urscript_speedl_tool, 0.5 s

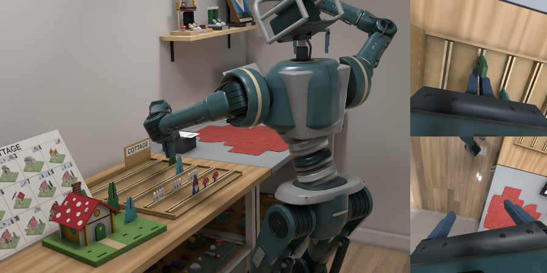R 408 252 2197, 0 100 1, -100 0 8, 110. L -164 642 2126, 13 97 23, 86 0 -50, 6. Base. Camera 1510, -1 26 97, 100 3 0

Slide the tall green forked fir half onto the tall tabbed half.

speedl(in_tool([0.000, 0.000, 0.000, 0.00, 0.00, 0.00]), a=5) # right
rq_move(0) # right
speedl(in_tool([-0.017, 0.008, -0.074, 0.00, -0.02, -0.05]), a=5) # left
rq_move(255) # left
set_base([0.000, 0.000, 0.000])
